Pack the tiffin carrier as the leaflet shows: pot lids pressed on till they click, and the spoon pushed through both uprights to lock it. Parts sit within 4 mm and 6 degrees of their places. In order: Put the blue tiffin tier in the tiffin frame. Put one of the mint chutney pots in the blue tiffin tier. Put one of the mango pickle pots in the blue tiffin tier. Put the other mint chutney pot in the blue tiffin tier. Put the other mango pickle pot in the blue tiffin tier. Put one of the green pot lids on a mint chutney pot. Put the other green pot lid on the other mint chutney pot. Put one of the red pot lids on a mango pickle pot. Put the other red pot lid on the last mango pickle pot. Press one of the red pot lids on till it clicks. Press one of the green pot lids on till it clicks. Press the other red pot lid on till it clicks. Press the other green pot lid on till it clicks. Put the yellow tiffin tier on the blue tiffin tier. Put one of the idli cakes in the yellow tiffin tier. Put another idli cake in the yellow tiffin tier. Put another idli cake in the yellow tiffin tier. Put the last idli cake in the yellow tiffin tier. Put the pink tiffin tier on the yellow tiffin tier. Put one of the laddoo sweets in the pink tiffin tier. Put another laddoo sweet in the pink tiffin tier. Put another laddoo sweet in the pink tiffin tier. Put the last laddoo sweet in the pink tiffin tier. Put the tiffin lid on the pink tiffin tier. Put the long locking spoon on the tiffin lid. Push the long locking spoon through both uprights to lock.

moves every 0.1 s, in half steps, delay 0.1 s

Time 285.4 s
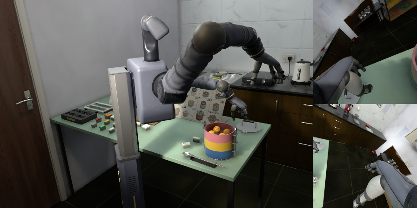C519 R609575509500600500597500525096t515488623i521606624m504606625r487607622l472604602e536520439 L615657603500600499407500536028t515483625i515424626m507457574r490460566l478461559e531605663

hold
hold
hold
Li500499500m499500501
L499500502t500506501i502491501m499499512
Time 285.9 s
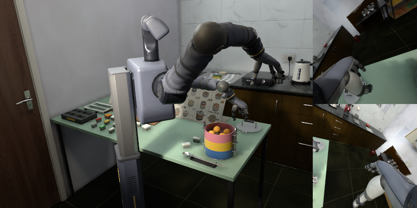C519 R609575509500600500597500525096t515488623i521606624m504606625r487607622l472604602e536520439 L616658604500600499405500532028t515483625i515424626m507457574r490460566l478461559e531606663

Lt500517501i505481501m498485535
Lt500524499i506479500m499463546
Lt500521497i506481497m501443535
Lt500513497m502460514
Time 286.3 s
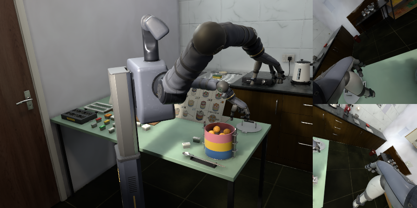C519 R609575509500600500597500525096t515488623i521606624m504606625r487607622l472604602e536520439 L616658604500600499405500533072t515503625i521401626m504432619r490460566l478461559e531606663

Li502496499m501473502
Li501497499m500489499
hold
L500500500500498500500t500492502i500504501m500503500
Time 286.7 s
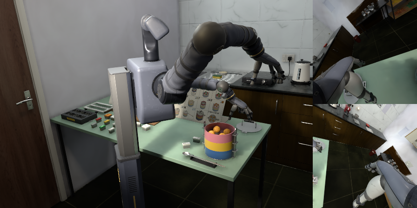C519 R609575509500600500597500525096t515488623i521606624m504606625r487607622l472604602e536520439 L616658604500600499405500533096t515512623i523395625m506395625r490460566l478461559e531606663

L506502507500492500500t500482502i500513501m500512500
L512506517501484498500i500514500m500512500
L520508527501474498500t500489500i500510500m500511500
L526510534500466500500t500490500i500511500m500512500
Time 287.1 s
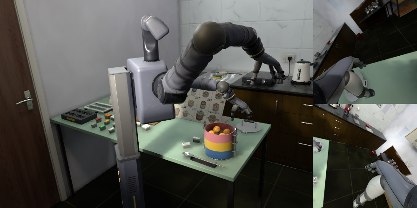C519 R609575509500600500597500525096t515488623i521606624m504606625r487607622l472604602e536520439 L618659606500600500403501524073t515495625i523409625m506406625r490460566l478461559e531607663

L529510538502462501500t500488500i500512500m500512500
L529512538502462501500t500489500i500511500m500512500
L527512537500462500500t500490500i500512500m500512500
L527512537500462500500t500501500i500501500m500501500
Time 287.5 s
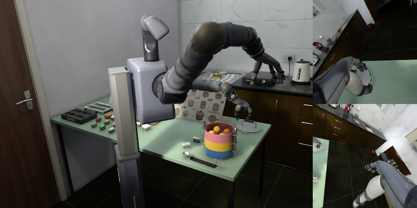C519 R609575509500600500597500525096t515488623i521606624m504606625r487607622l472604602e536520439 L624661614500600500400500497046t515483625i523423626m506421625r490460566l478461559e532609660

L529510538500464500500t500497499i500503499m500502499r500499498l501500499e517502483
L531510539501464498500t500496500i500503500m500505500r500499500l501500500e520500481
L529510538501462498500t500496500i500504500m500504500r500500499e519502478
L527512537500462500500t500497500i500503500m500502500r500500498l500500498
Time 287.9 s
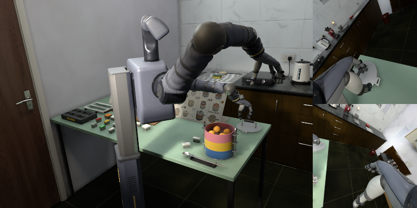C519 R609575509500600500597500525096t515488623i521606624m504606625r487607622l472604602e536520439 L630663622500600500405500470036t515478625i523428625m506427625r490459565l479461559e536610656

L529510538500462500500i500501500m500501500r500500501l500500501
L529510538503462499500t500496499i500502500m500502500r499500500l500500499
L529512538502462501500t499500500i501500500r500500502l500500502
L530510536500462500500t500501500l500500501
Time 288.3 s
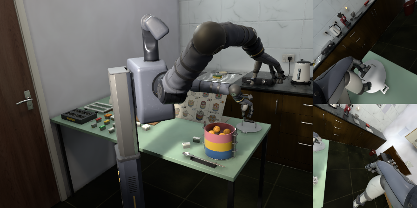C519 R609575509500600500597500525096t515488623i521606624m504606625r487607622l472604602e536519439 L636666631500600500417500444031t515475624i523430625m506429625r490460565l479461558e540610650

L530508536501464498500i500499500r500500501
L526510534501466498500
L520508527500474500500
L514504518500482500500
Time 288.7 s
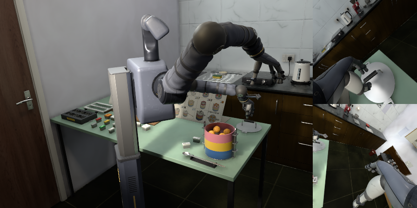C519 R609575509500600500597500525096t515488623i521606624m504606625r487607622l472604602e536519439 L642668638500600500435500424032t515477624i524430625m506430625r490460566l479461560e547609641

L507502510503490499500
hold
L499500502500498500500
hold
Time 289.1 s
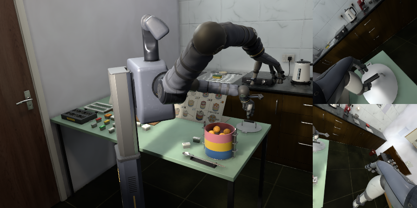C519 R609575509500600500597500525096t515488623i521606624m504606625r487607622l472604602e536520439 L644669640500600500440501420032t515477624i524430625m506430625r490460566l479461560e549608637

L500500500500500500500
L500500500
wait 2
L500518500
L500536500t500496500i500504500m500504500
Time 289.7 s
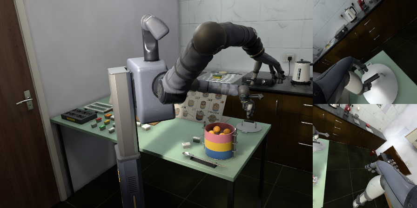C519 R609575509500600500597500525096t515488623i521606624m504606625r487607622l472604602e536520439 L644669640500600500440500420032t515477624i524430625m506430625r490460566l479461560e550608637

L500542500t500495500i500505500m500505500
L500534500i500505500m500505500
L500520500t500496500i500505500m500505500
Lt500496500i500505500m500505500
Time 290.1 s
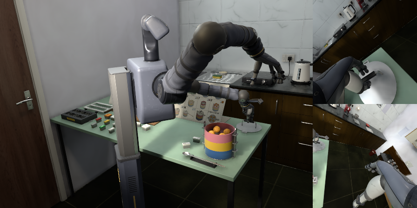C519 R609575509500600500597500525096t515488623i521606624m504606625r487607622l472604602e536520438 L644677640500600500440500420022t515472624i524435625m506435625r490460566l479461560e550611634

Lt500496500i500505500m500505500
Lt500496500i500505500m500505500
Lt500501500i500505500m500505500
Lt500498499i500502499m500501499
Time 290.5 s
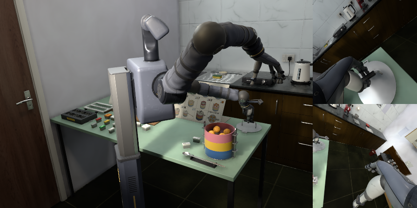C519 R609575509500600500597500525096t515488623i521606624m504606625r487607622l472604602e536520439 L644677640500600500440500420014t515469625i524440626m506440626r490460566l479461560e550611633

Lt501490497i499503498m500503498r500500498l500500498
Lt501482495i499505498m500505497r500500497l501500497
Lt501482495i499507498m500507497r500500497
Lr500500497l501499497
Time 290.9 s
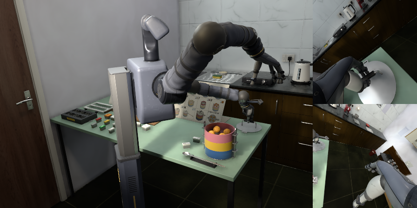C519 R609575509500600500597500525096t515488623i521606624m504606625r487607622l472604602e536520439 L644677640500600500440500420012t515467624i524441625m506441625r490460564l479461557e550611633

Li498509497m500508497r500500497
Lr500500497l500500498
L498496499m499508496r500500497l500500498
L496474498500502500500
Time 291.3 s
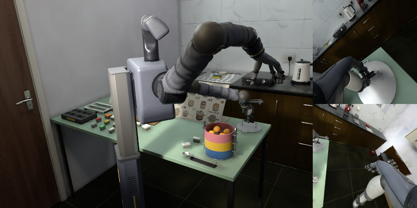C519 R609575509500600500597500525096t515488623i521606624m504606625r487607622l472604602e536520439 L644677640500600500440500420011t515467624i523441625m507441625r490460560l479460554e550611633

L494446493500506500500r500499497l500499498e491484538
L480426477500516500500e479482559
L460422457500526500500e465490570
L447430444500534500500r500499499l500499499e460494567
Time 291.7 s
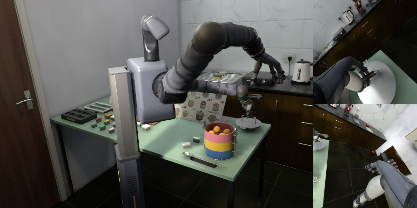C519 R609575509500600500597500525096t515488623i521606624m504606625r487607622l472604602e536520439 L641666636500600500434501425011t515467624i523441625m506441625r490459557l478459552e548609641

L442438440499538502500
L441442437499540502500
L444442436499540502500m500507497r499499499
L444446436499540502500
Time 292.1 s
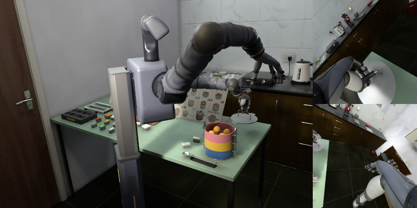C519 R609575510500600500597500525096t515488623i521606624m504606625r487607622l472604602e536520439 L628653624501600501416501446011t515467624i523441625m506441625r490458556l478458551e539608653

L444446436499540502500
L442450435499540502500e486482525
L444454436500540500500e488482521
L444458436500540500500e491486515
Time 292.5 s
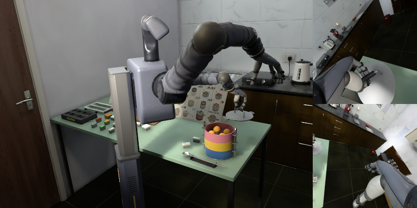C519 R609575509500600500597500525096t515488623i521606624m504606625r487607622l472604602e536520439 L616642610500600501404501473011t515467624i523441625m506441625r490458556l478458551e535605659

L444460436497540501500e494486513
L444464436499538502500
L444468436499538502500
L444474436499540502500
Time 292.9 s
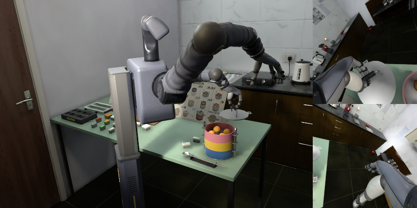C519 R609575510500600500597500525096t515488623i521606624m504606625r487607622l472604602e536520439 L604634596501600501400500502011t515467624i523441625m506441625r490458556l478458551e534602662

L443476438500540500500
L443480438500540500500
L444482436499538502500
L444484436499538502500
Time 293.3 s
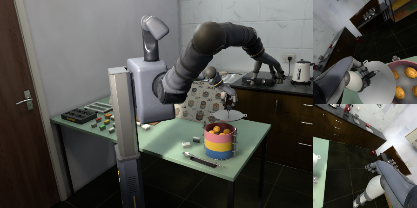C519 R609575509500600500597500525096t515488623i521606624m504606625r487607622l472604602e536520439 L592629583501600501405500531011t515467624i523441625m506441625r490458556l478458551e535601662

L445484439498538499500e514492489
L446488440498538499500
L449494443499536502500
L465514462499524502500
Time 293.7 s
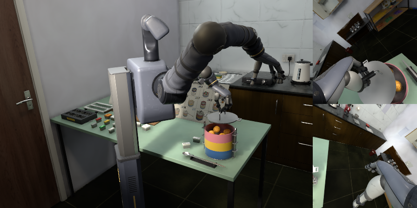C519 R609575509500600500597500525096t515488623i521606624m504606625r487607622l472604602e536520439 L580627570501600500417501556011t515467624i523441625m506441625r490458556l478458551e538600659

L482530481500512500500
L494526495
hold
hold
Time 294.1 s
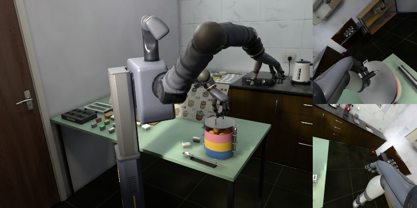C519 R609575509500600500597500525096t515488623i521606624m504606625r487607622l472604602e536520439 L576631566501600500422500563011t515467624i523441625m506441625r490458556l478458551e538603657

hold
hold
hold
hold
L502510501499500502500
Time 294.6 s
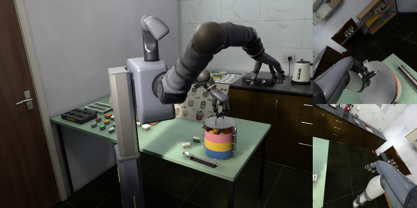C519 R609575509500600500597500525096t515488623i521606624m504606625r487607622l472604602e536520439 L576631566500600500422500563011t515467624i523441625m506441625r490458556l478458551e538604657

L502520501498500504500
L500520500
L500516500
L500514500
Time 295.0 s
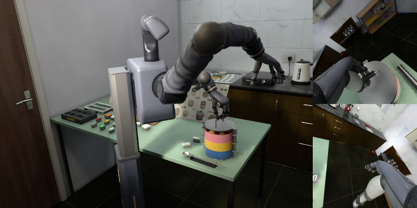C519 R609575509500600500597500525096t515488623i521606624m504606625r487607622l472604602e536520439 L577635566499600499422499563011t515467624i523441625m506441625r490458556l478458551e537605657

L500512500
L500508500
hold
hold
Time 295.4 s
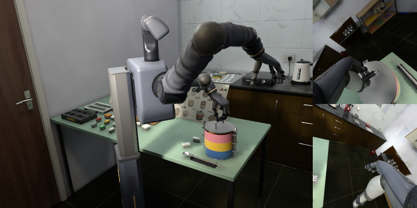C519 R609575509500600500597500525096t515488623i521606624m504606625r487607622l472604602e536520439 L577638566499600499422499563011t515467624i523441625m506441625r490458556l478458551e536607657

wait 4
L499504502
L499508502
L498510499
L498510499
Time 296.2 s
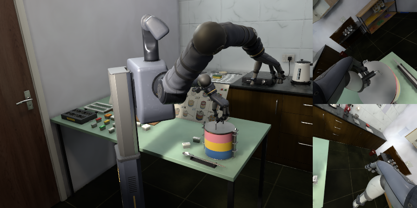C519 R609575509500600500597500525096t515488623i521606624m504606625r487607622l472604602e536520439 L577639566499600499422499563011t515467624i523441625m506441625r490458556l478458551e536607658

hold
hold
hold
L500502500t501487496i500506498m499506498
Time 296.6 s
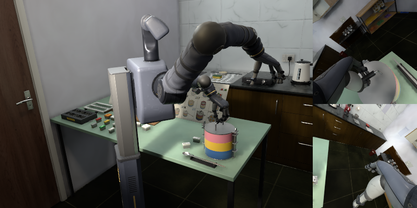C519 R608575509500600500597500525096t515488623i521606624m504606625r487607622l472604602e536520439 L577640566499600499422500563011t515467624i523441625m506441625r490458556l478458551e535608657

Lt500496499i500502499m500502499
Lt500501500i500499500m500499500
Lt500502500i499498500m500498500
Lt500503500i499497500m500497500
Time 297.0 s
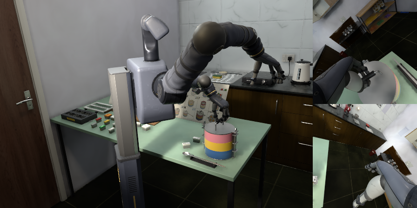C519 R608575509500600500597500525096t515488623i521606624m504606625r487607622l472604602e536520439 L577640566499600499422500563014t515469624i524440625m506440625r490458556l478458551e535608657

Lt500504500i500496500m500496500
Lt500504500i500494500m500494500r500500503l501502502
Lr500501504l500501503
Li500497500r500500505l500502506
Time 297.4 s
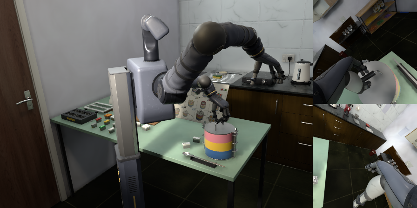C519 R609575509500600500597500525096t515488623i521606624m504606625r487607622l472604602e536520439 L577640566499600499422499563024t515473624i523434625m506434625r490458558l478459552e535608657

Lr500500504
L500496500r500500503l500500503
L502474501502498501500r500500502l501500502
L505456504502492501500r500500502
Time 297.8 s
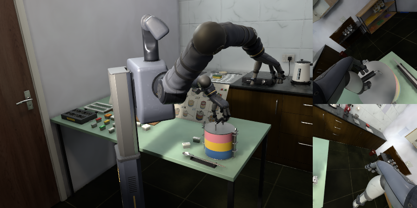C519 R609575509500600500597500525096t515488623i521606624m504606625r487607622l472604602e536520439 L577639566499600500422499563026t515474624i523433625m506433625r490458563l478461558e535608657

L510462511500480500500
L518478519500470500500l500500501
L523488522500464500500r500501501
L524490524500462500500
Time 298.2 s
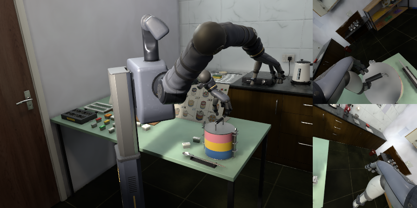C519 R608575509500600500597500525096t515488623i521606624m504606625r487607622l472604602e536520439 L579632569499600500413499549026t515474624i523433625m506433625r490458564l478461559e538605657

L524492524500462500500r500501501e510492493
L525490523503464499500l501500500
L523490522503464499500
L523490522500462500500
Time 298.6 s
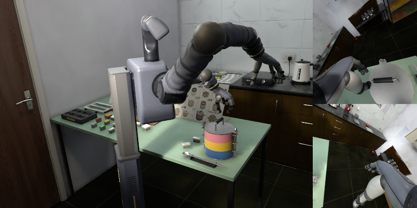C519 R609575509500600500597500525096t515488623i521606624m504606625r487607622l472604602e536520439 L585630574499600500403499523026t515474624i523433625m506433625r490459566l479461560e540604655

L522492524500462500500
L524492524500462500500
L523496522502464501500
L521502521503468499500
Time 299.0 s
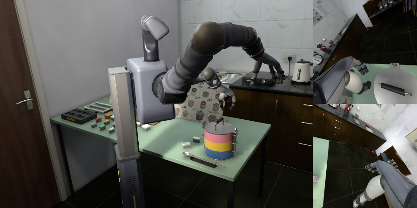C519 R608575509500600500597500525096t515488623i521606624m504606625r487607622l472604602e536520439 L590629579499600499400499495026t515474624i523433625m506433625r490460566l479461560e542604653

L512520512501478498500
L506534507500488500500
L501526503
hold
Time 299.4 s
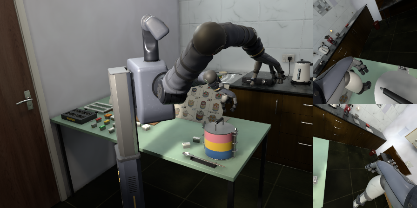C519 R609575509500600500597500525096t515488623i521606624m504606625r487607622l472604602e536520439 L592633581499600499402499481026t515474624i523433625m506433625r490460566l479461560e543606651

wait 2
L500500500t500501500i500498500
Lt500509501i500489502m499508494
Lt500522502i497475502m499519478
Lt500532500i494469499m500520463
